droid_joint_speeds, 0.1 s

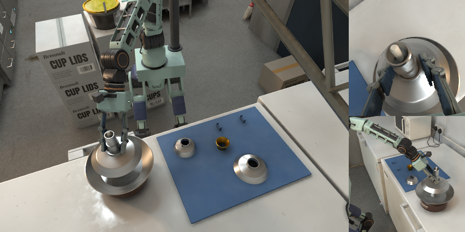R joints -11 23 -36 96 33 28 -26, 666 -193 218, 62 -18 -77, -28 -96 0, 52. Torso joints 311. Base. Camera 1136 -50 870, -65 9 -75, 16 99 -2

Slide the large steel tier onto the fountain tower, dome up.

[0.18, 0.07, 0.23, 0.17, 0.21, -0.25, -0.24, 0.73, 0.000, 0.000, 0.000, 0.00]
